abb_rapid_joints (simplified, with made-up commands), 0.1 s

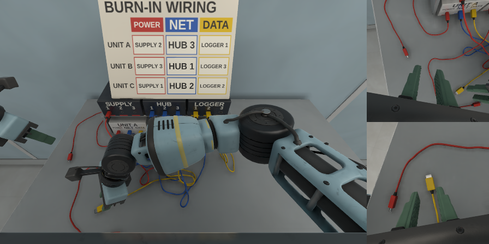R joints 98 -10 -100 87 89 -54 -24, 295 229 58, -23 43 -87, 88 48 1, 30. L joints 110 86 -83 126 87 -78 21, 414 383 203, 29 -11 -95, -34 -94 0, 25. Torso joints 453. Base. Head 0 48. Camera 165 0 546, 67 0 -74, 0 -100 0
T_ROB_R: MoveAbsJ [98.1,-10.2,-100.5,86.7,89.1,-53.9,-24.4], v10, fine, tool0;
T_ROB_R: g_MoveTo 30.0;
T_ROB_L: MoveAbsJ [110.0,85.8,-83.0,126.4,87.2,-78.1,21.1], v10, fine, tool0;
T_ROB_L: g_MoveTo 25.0;
Set_torso [452.7];
Set_base [0.0,0.0,0.0];
Set_head [0.0,48.0];

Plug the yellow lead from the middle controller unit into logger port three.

T_ROB_R: MoveAbsJ [97.0,-10.4,-101.1,85.6,88.8,-53.3,-25.8], v60, fine, tool0;
